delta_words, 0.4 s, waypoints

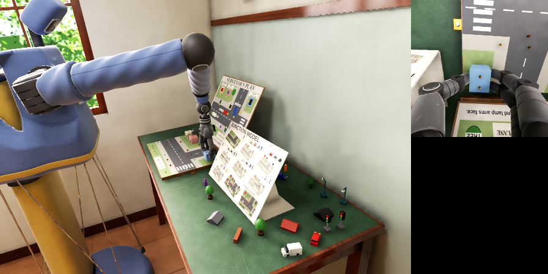R -43 636 1260, 1 100 1, -35 0 94, 37, tips 0 -30 176, 15 30 178, -15 30 178. Base. Camera 702, -4 39 92, 100 10 0

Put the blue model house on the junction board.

R down 9 away 1 tipaway 0 close 15t500510497i500493498m500493498 B500500500
